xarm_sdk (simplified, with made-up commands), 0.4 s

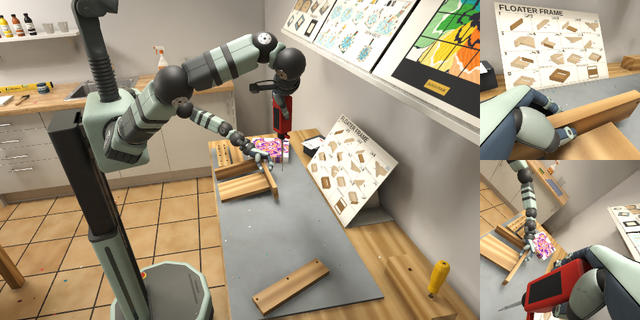R 512 -353 472, 3 8 -100, 34 94 9, 31, tips -9 17 100, 19 56 104, 5 65 105, -14 61 101. L 595 -67 80, -14 -77 -62, -97 22 -5, 12, tips 12 -26 104, 14 -51 105, 3 -52 105, -11 -52 102. Base. Camera 154 -1069 816, 26 81 -53, 94 -35 -7
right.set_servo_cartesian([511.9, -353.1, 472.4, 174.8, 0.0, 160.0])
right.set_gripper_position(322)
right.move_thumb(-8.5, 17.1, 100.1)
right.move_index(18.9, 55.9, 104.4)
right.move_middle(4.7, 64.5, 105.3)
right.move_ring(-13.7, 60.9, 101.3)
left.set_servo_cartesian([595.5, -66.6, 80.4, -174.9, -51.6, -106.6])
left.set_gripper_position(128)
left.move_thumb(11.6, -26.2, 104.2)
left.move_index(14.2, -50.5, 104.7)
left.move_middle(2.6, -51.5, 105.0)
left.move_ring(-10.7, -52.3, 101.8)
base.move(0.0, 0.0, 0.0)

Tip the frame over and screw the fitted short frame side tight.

right.set_servo_cartesian([509.6, -351.7, 474.5, 174.8, 0.2, 160.0])
right.set_gripper_position(169)
right.move_thumb(15.4, 65.1, 78.1)
right.move_index(16.8, 31.5, 93.2)
right.move_middle(4.1, 42.9, 96.8)
right.move_ring(-11.3, 52.7, 99.3)
left.set_servo_cartesian([588.3, -65.0, 144.7, -148.2, -47.3, -127.2])
left.set_gripper_position(0)
left.move_thumb(17.6, -59.9, 86.2)
left.move_index(16.6, -32.1, 96.1)
left.move_middle(3.7, -41.7, 100.3)
left.move_ring(-10.3, -50.2, 100.4)
base.move(-0.2, 0.0, 0.0)
